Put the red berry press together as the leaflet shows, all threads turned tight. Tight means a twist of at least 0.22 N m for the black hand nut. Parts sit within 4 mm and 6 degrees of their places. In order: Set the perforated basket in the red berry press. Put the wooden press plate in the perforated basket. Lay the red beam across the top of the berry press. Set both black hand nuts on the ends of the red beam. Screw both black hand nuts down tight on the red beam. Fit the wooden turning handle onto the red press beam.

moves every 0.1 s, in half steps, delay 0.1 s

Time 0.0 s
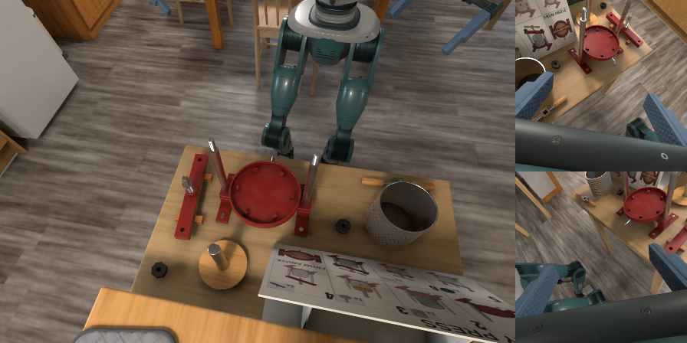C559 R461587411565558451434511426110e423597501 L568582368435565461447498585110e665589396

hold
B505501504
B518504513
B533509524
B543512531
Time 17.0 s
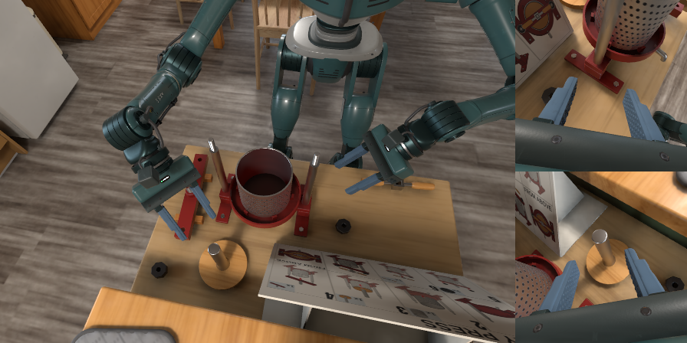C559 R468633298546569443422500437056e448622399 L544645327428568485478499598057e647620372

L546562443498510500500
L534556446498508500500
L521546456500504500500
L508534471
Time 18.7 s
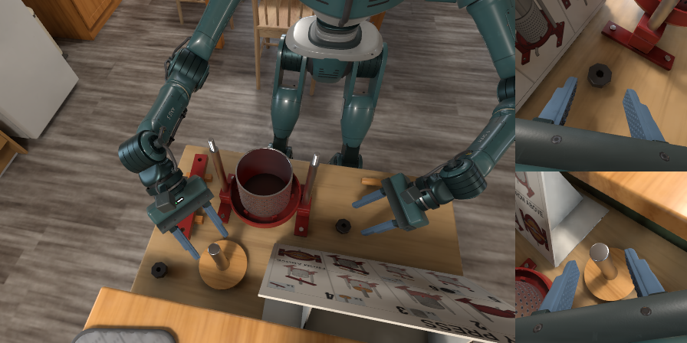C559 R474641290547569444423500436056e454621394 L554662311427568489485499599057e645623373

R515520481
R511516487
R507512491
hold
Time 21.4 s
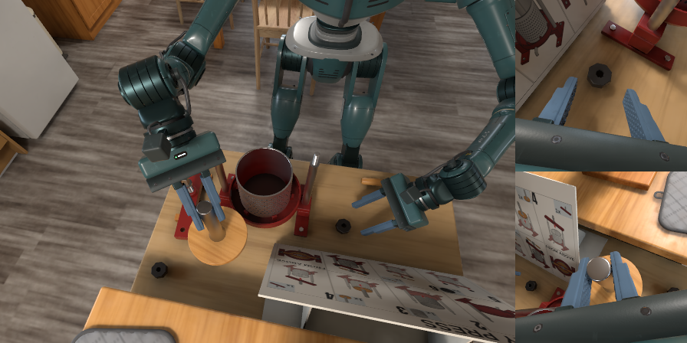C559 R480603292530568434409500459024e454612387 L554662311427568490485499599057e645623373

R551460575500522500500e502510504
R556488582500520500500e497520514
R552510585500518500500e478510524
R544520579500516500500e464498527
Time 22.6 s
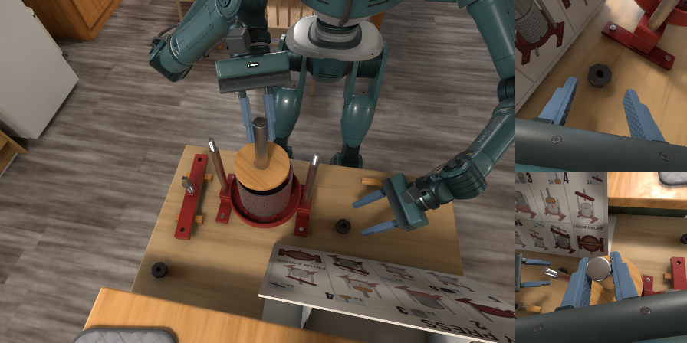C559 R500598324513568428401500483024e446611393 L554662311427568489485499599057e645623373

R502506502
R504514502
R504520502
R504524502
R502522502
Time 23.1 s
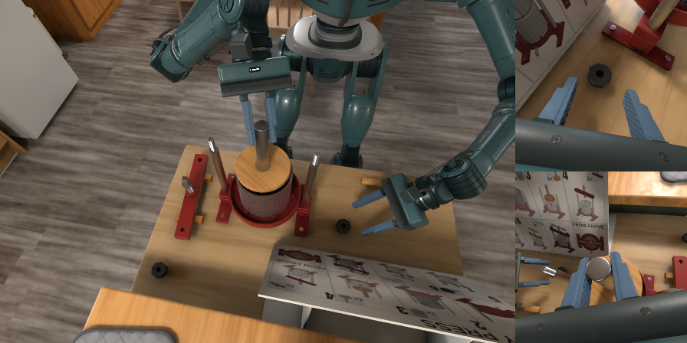C559 R500601324512568428401500483024e446613394 L554662311427568489485499599057e645623373

R500514502
R500506502
hold
hold
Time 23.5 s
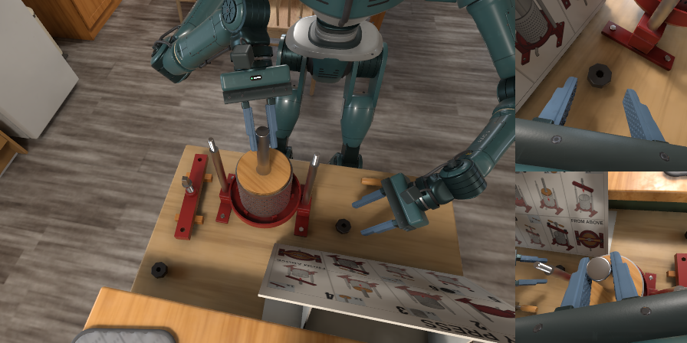C559 R500605324513568428401500483024e445615396 L554662311427568489485499599057e645623373

R500510500
R500522500
R500540500
R500554502
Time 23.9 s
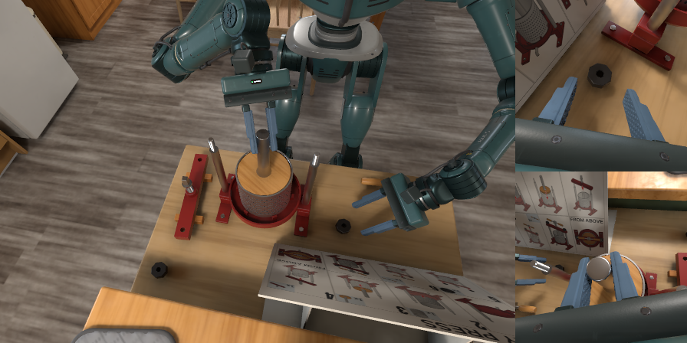C559 R501607324513568428401500483024e445616398 L554662311427568489485499599057e645623373

R500562502
R500564502
R500560500
R500552500
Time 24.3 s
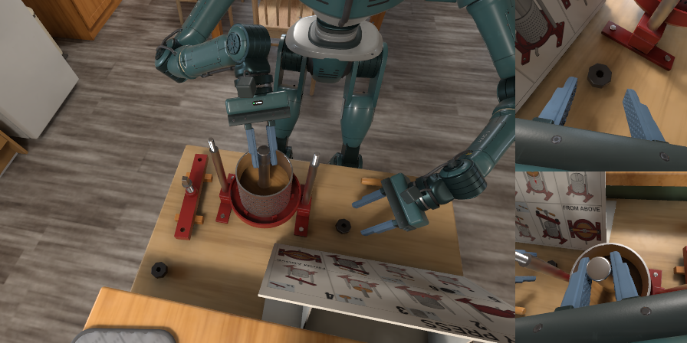C559 R501621324513568428401500483024e444622405 L554662311427568489485499599057e645623373

R500538502
R500526502
R500516500
R500512500
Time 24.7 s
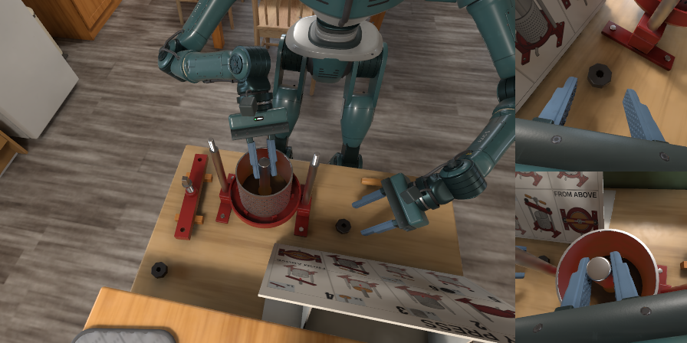C559 R501630324513568428401501483024e444626409 L554662311427568489485499599057e645623373

hold
R500508502
hold
hold
R500500500500500500500
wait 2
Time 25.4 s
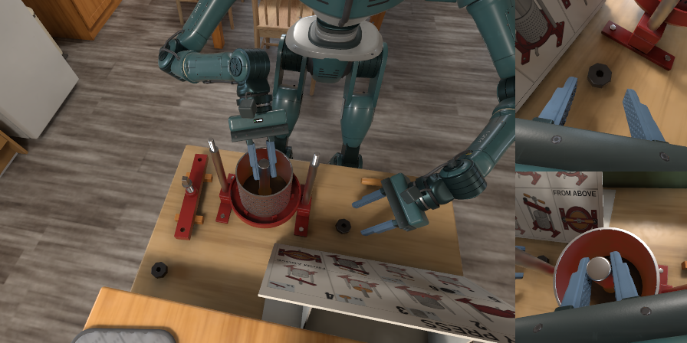C559 R501630324513568428401501483024e444626410 L554662311427568489485499599057e645623373

hold
R500500500500500500524
hold
hold
hold
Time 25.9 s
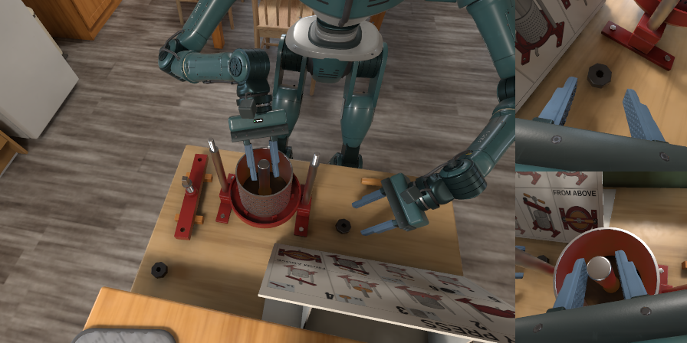C559 R501630324513568428401501483039e444626409 L554662311427568489485499599057e645623373

hold
hold
R500498502
R499492508500500502500
R497482514
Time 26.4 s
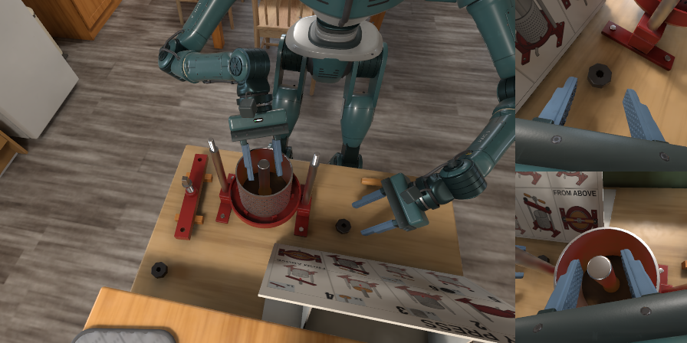C559 R501630324513568428401501483048e444626410 L554662311427568489485499599057e645623373

R496468522
R487462537502504500500
R472470556502508500500
R452482565502510500500
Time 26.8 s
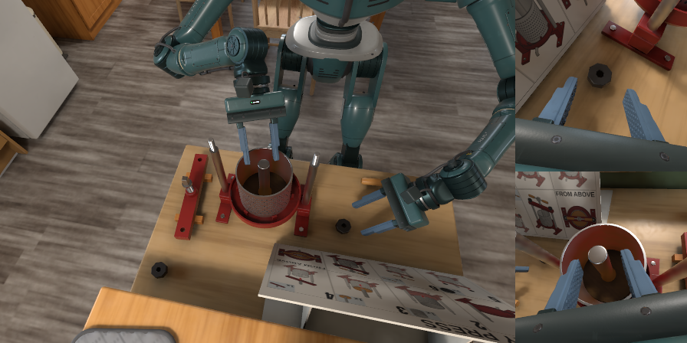C559 R498623331511568428401500485048e441624410 L554662311427568489485499599057e645623373

R430496565502514500500
R415508552502516502497
R406522533502516502500
R403532513502516500500
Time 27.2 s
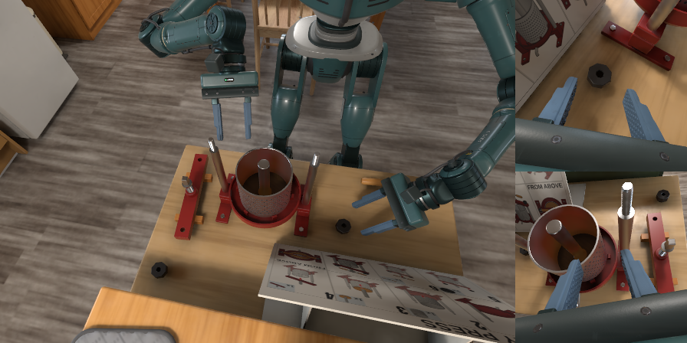C559 R482623344503569428400500495044e431619425 L554662311427568489485499599057e645623373

R402542501502516500500
R409546494502516502500
R423546491502512502500
R441540488502508502500
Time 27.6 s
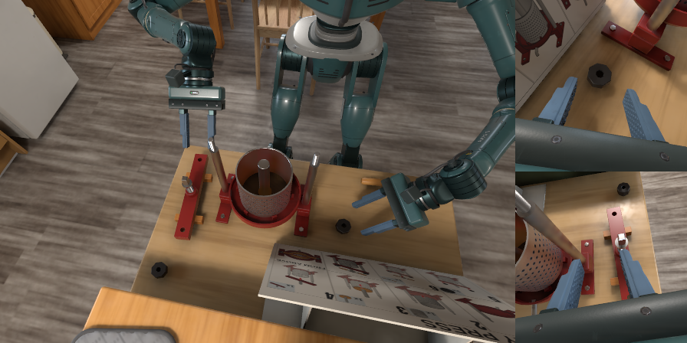C559 R462633344495570429400500507045e424611442 L554662311427568489485499599057e645623373

R465530488
R485520491500502500500
R496510496
hold
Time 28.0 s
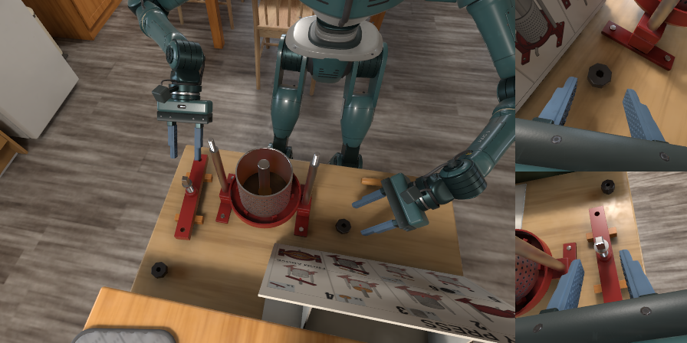C559 R455639341493571430400499510045e423610445 L554662311427568489485499599057e645623373

hold
R499504492
R499510480
R498520470
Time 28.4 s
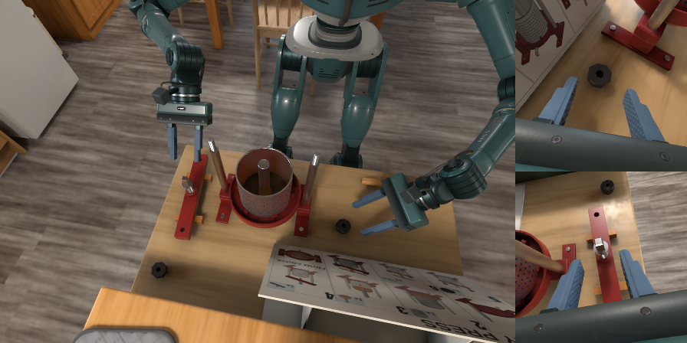C559 R455639340492571430401499510045e423611444 L554662311427568489485499599057e645623373

R498528464500500498500
R498528466
R498524474
R499520482
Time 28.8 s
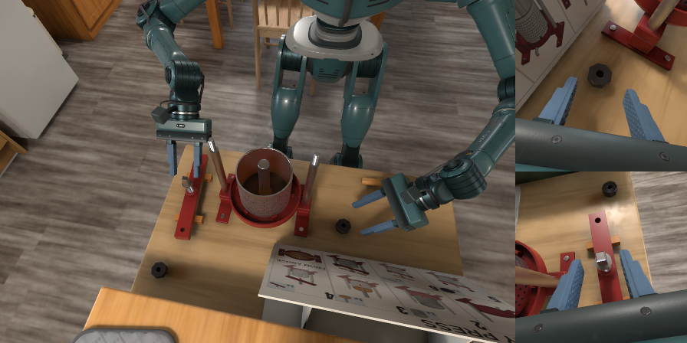C559 R454645333493571430400500510045e427617439 L554662311427568489485499599057e645623373

R499516486
R499508492
hold
hold
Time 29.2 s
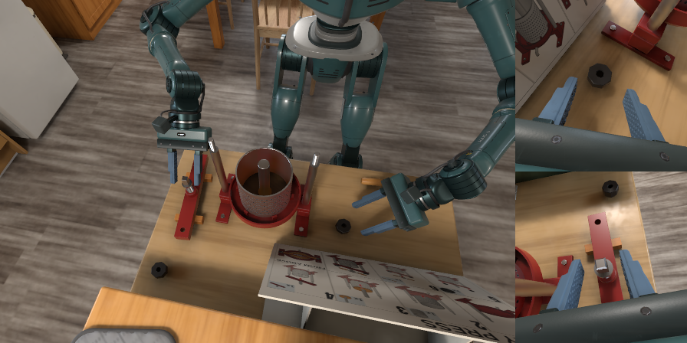C559 R454648330493571430401500510045e429620437 L554662311427568489485499599057e645623373

R500500500500500500460
R500500500500500500460
R500500500500500500460
R500500500500500500465
hold
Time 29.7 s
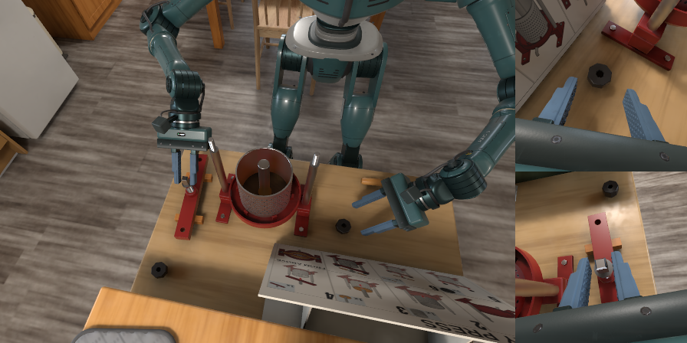C559 R454648330493571430401500510022e429620437 L554662311427568489485499599057e645623373

hold
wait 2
R500498500
R500488500
R500472500500498500500
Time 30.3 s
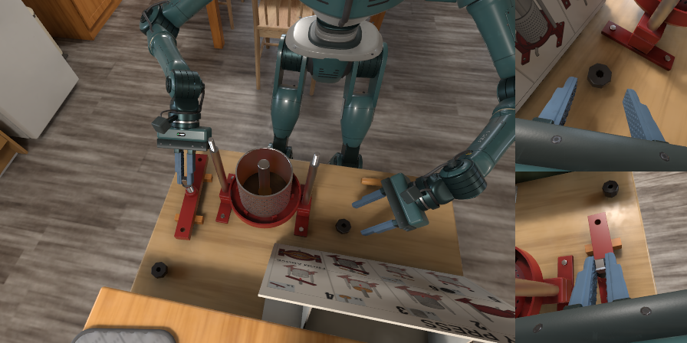C559 R454648330493571430401500510012e429620437 L554662311427568489485499599057e645623373

R502444496498490500500
R505424492498480500500
R509414487498472500500
R513416483496466500500
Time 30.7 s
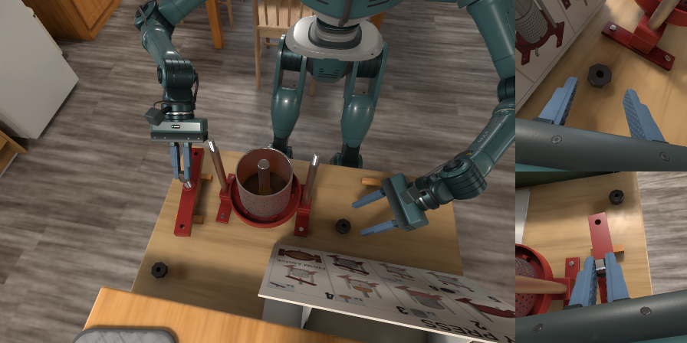C559 R455638330499572430400500502012e426615435 L553662311427568489485499599057e645623373

R519424479496464500500
R520430477498464500500
R524436476498464500500
R527440478498464500500
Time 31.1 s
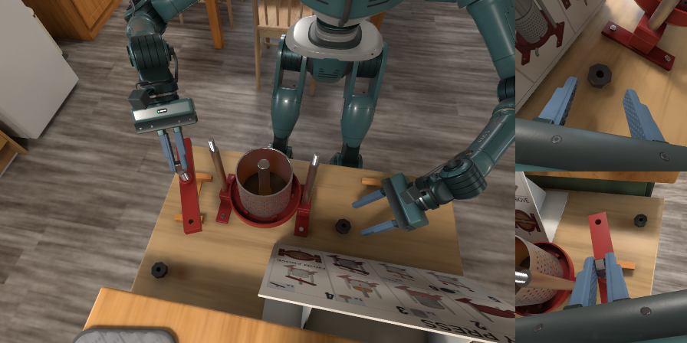C559 R458622325518571432403500475012e425609428 L554662311427568489485499599057e645623373

R529444478498464500500
R529444478498464498500
R531448478498464498500
R533448480498464500500
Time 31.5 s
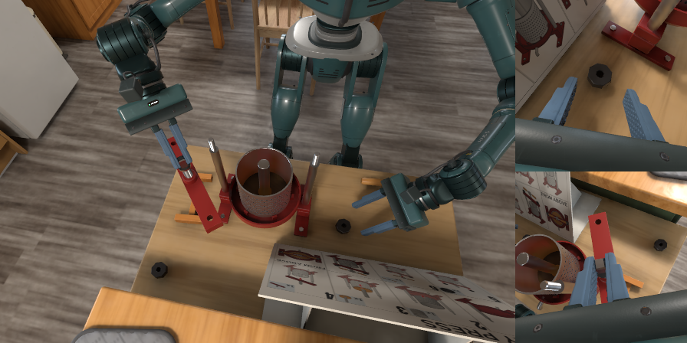C559 R464610320536571440414501449012e427607417 L554662311427568489485499599057e645623373

R535450482498464500500
R537450481496464498500
R541452481498464498500
R543452483498466498500
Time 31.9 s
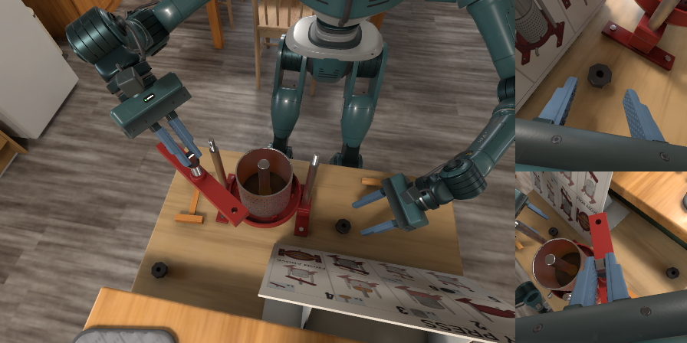C559 R472600315552571452432500426012e433602403 L554662311427568489485499599057e645623373

R547452485498466498500
R549452489498464500500
R558454494498464500500
R565460506498466498500
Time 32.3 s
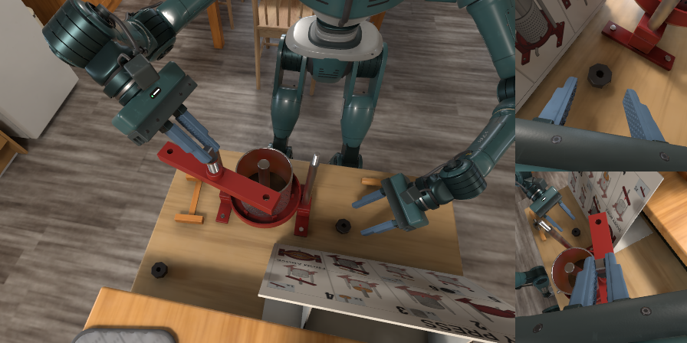C559 R482590312563571469455500410012e441594390 L553662311427568489485499599057e645623373

R566470524498468498500
R561482536500472500500
R543490535500484500500
R524494524
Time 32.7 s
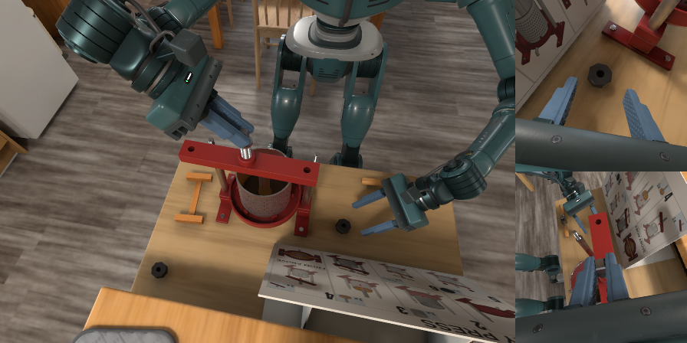C559 R496585316569571485479500402012e447591384 L554662311427568489485499599057e645623373

R509498513
hold
hold
R500494502500498498500
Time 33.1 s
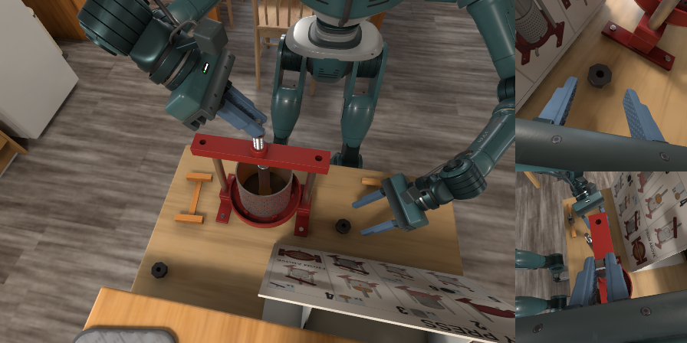C559 R500585320569571486481500402012e447592384 L554662311427568489485499599057e645623373

R500494502
R498496500500500500500
hold
hold
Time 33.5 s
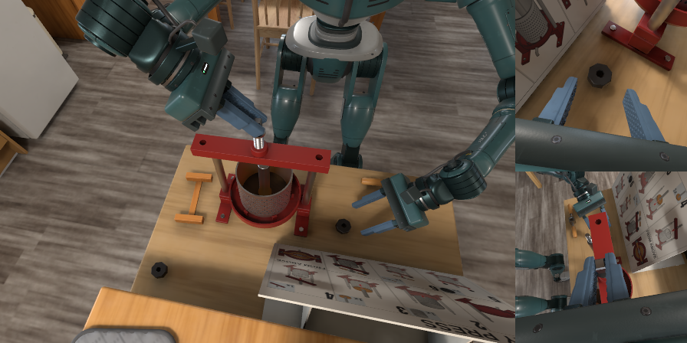C559 R500585319570571487482500402012e447592384 L554662311427568489485499599057e645623373

R501496512
R504498524e483508517
R504504534e474506524
R504508536e474510526
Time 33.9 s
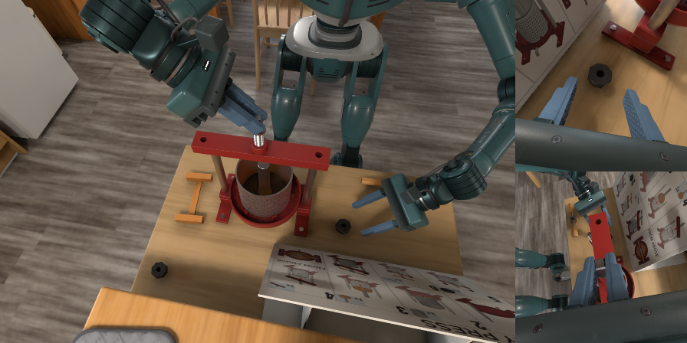C559 R500585322569571487481500402012e446593386 L554662311427568489485499599057e645623373

R502512526
R501514512
R500512504
R500510500
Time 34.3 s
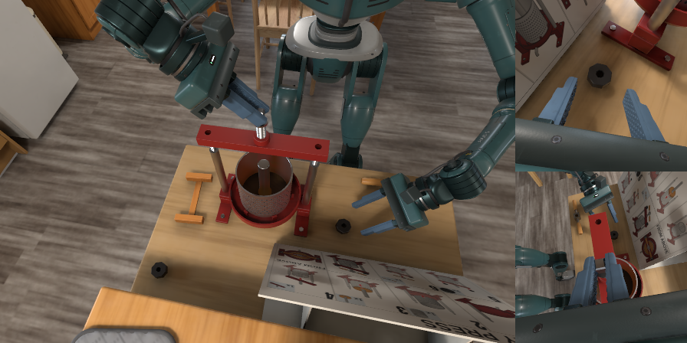C559 R501588327569571487482500402012e442596390 L554662311427568489485499599057e645623373

hold
hold
hold
hold
R498506502
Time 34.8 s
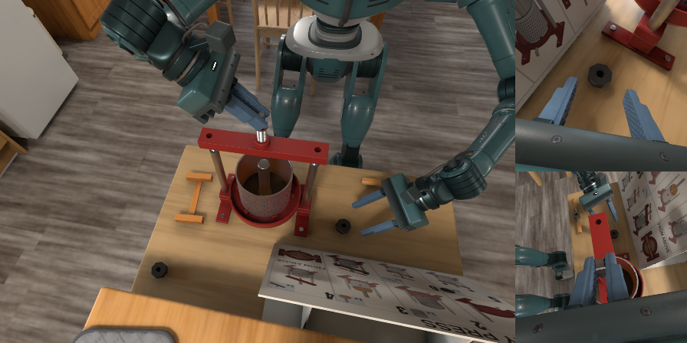C559 R501590327569571487482500402012e441596390 L554662311427568489485499599057e645623373

R498516502
R498520502
R498518502
R498516502
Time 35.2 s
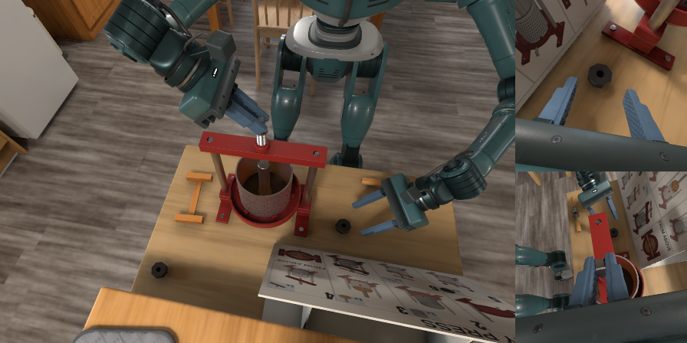C559 R501594327570571487481500402012e441598392 L554662311427568489485499599057e645623373

R498510500
R498504500
R498500502
hold
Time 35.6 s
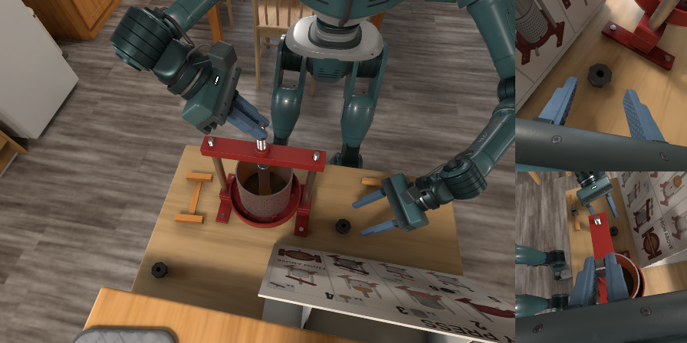C559 R501596327569571487482500402012e441600393 L554662311427568489485499599057e645623373

hold
R498496500
hold
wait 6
R500500500500500500524
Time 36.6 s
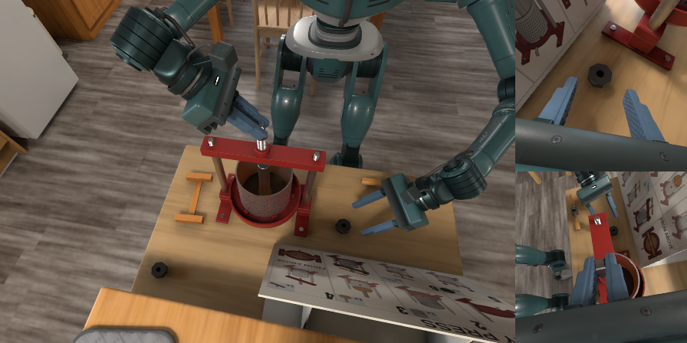C559 R501597327569571487482500402012e441600393 L554662311427568489485499599057e645623373

hold
hold
hold
hold
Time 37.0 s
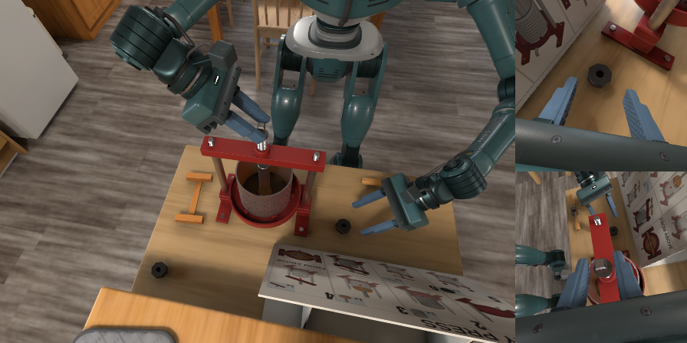C559 R501596327569571487482500402034e441600392 L554662311427568489485499599057e645623373

hold
R498498502
R494490502
R490480503
R482472501
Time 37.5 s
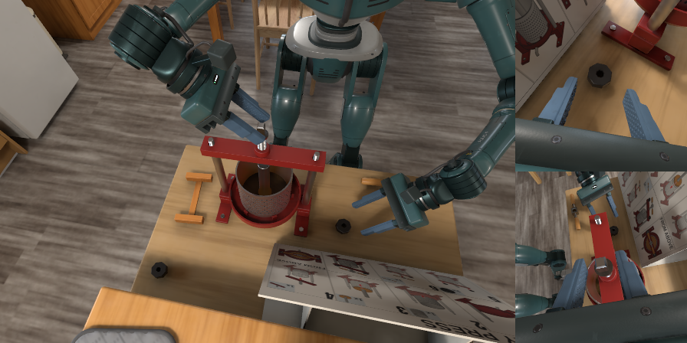C559 R500596328569571487482500402036e440599393 L554662311427568489485499599057e645623373

R472470498500504500500
R455486491500512500500
R438506480500518500503
R428526469500524498500
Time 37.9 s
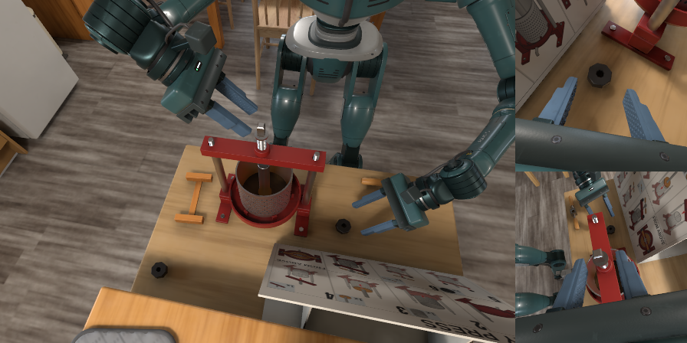C559 R494590327569571484477500403036e438596393 L554662311427568489485499599057e645623373

R423542459498530498504
R429552457498534500500
R437558458500536500503
R445562462500536500500
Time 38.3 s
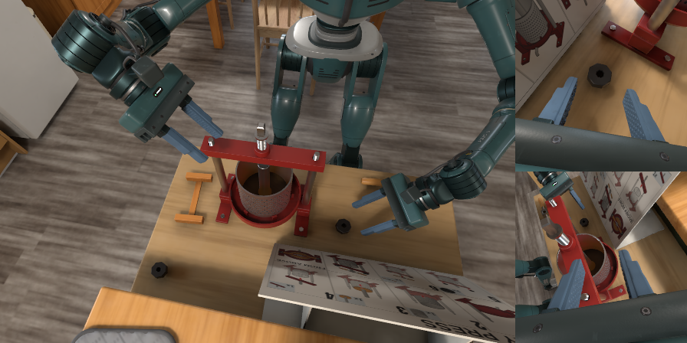C559 R477599318564570469457500410043e434599400 L554662311427568489485499599057e645623373

R451564465498536500500
R456566467498536500500
R458566469500536500505
R458568471500536500500
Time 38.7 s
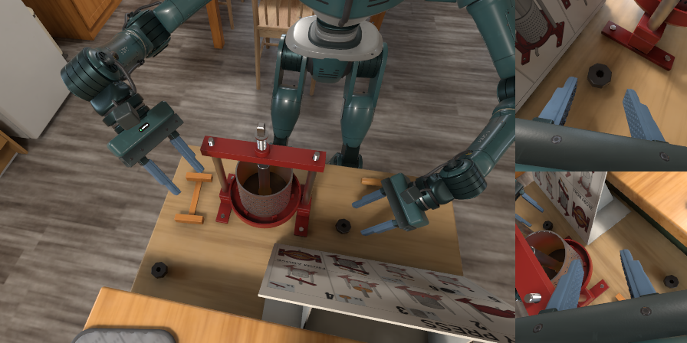C559 R466613310554569452434500425046e432604405 L554662311427568489485499599057e645623373

R460570473498536500503
R460570475498536500500
R458572477498536500503
R454576479500536500500
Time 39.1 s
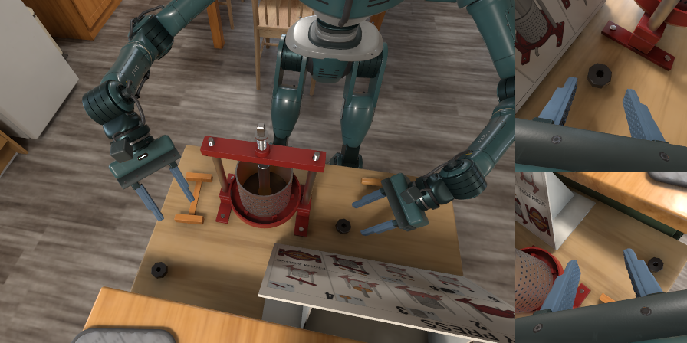C559 R457628304539569439416500445054e432610410 L554662311427568489485499599057e645623373

R454578479500534500500
R452582477498534500500
R450584477498532500500
R454578479500528500500
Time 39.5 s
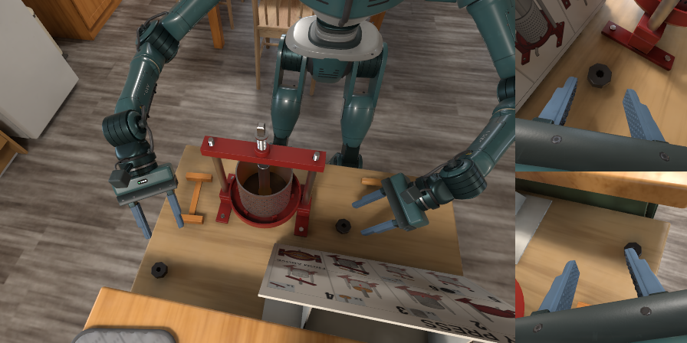C559 R447646299522568430405500469057e434615412 L554662311427568489485499599057e645623373

R465566482500520500500
R479544485500510500500
R489526489
hold
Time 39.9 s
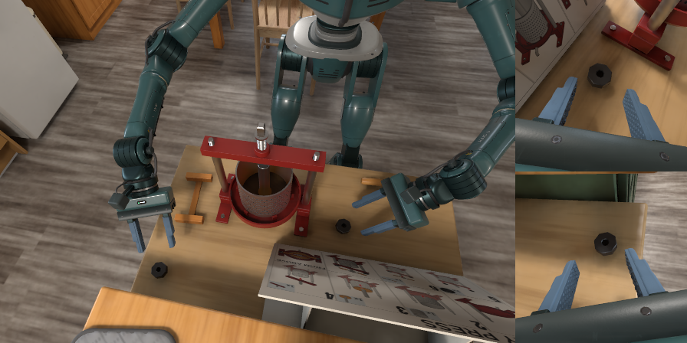C559 R439660295512568428401501484057e438619409 L554662311427568489485499599057e645623373

hold
R500498500
hold
hold
R499502490498502502500 L492504499
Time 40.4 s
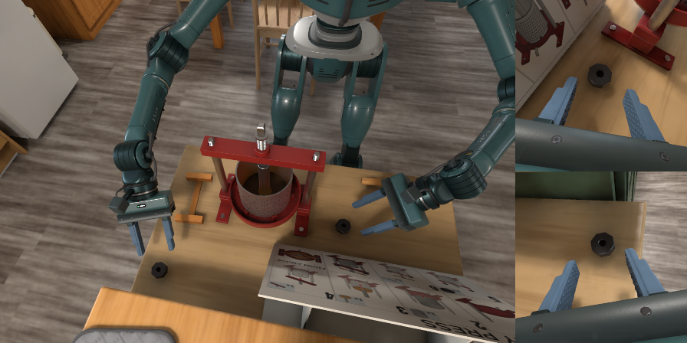C559 R439661294512568428401501484057e439620409 L554662311427568489485499599057e645623373

R497504480 L484508495500502498500
R500516472 L476516494
R504526468 L472524494498500498500
R506526470 L472524494
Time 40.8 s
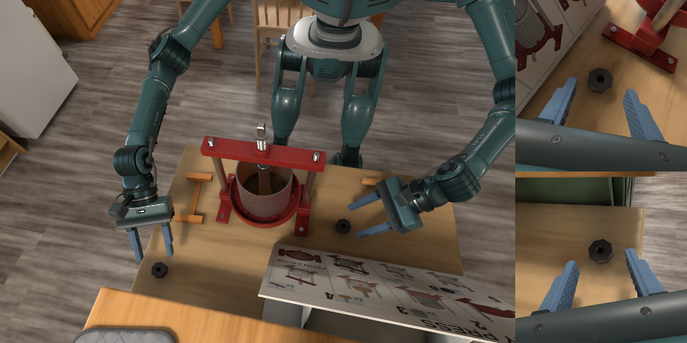C559 R438663290511568427401500485057e442620405 L550664311428568490486499599057e641624371

R504524476 L478520496
R503520480 L484516497
R503514484 L488512499
R501506492 L494506498
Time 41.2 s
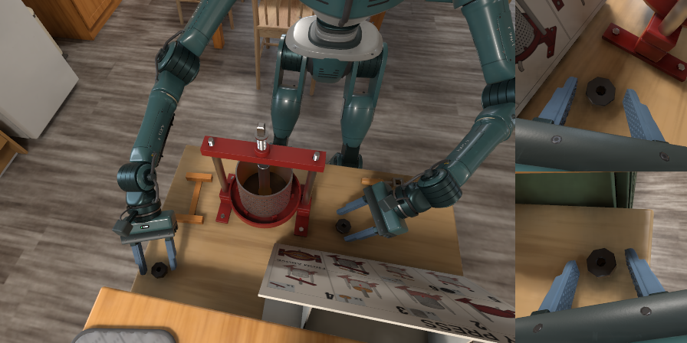C559 R439668284511568427401500485057e448619397 L545669310428569489486500599057e636626370

L498502500
hold
hold
R500500500500502500460 L500500500500500500460
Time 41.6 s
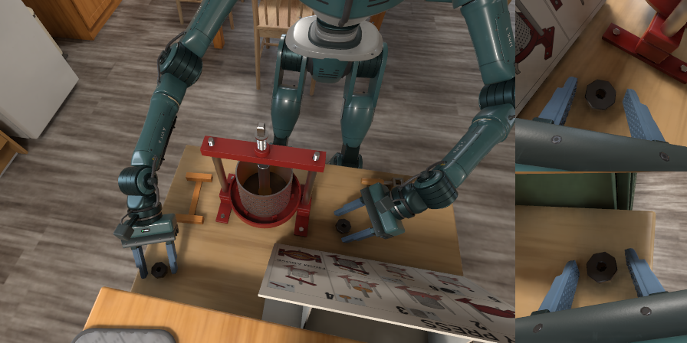C559 R439669283510568427401499485057e449619396 L544670309428569489486500599057e636626370

R500500500500500500460 L500500500500500500460
R498500500500500500460 L500500500500500500460
R500500500500500500460 L500500500500500500460
R500500500500500500465 L500500500500500500463
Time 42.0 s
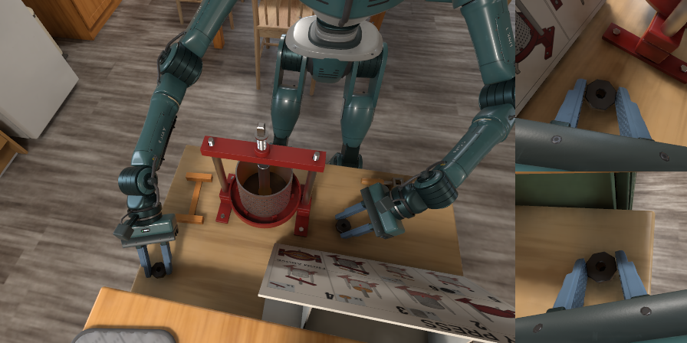C559 R439669283510568427401499486034e449619396 L544670309428569489486500599034e636626370

hold
R500498500 L500498500
R500488500 L500490500
R500476504 L500476500
R503458518 L496456504
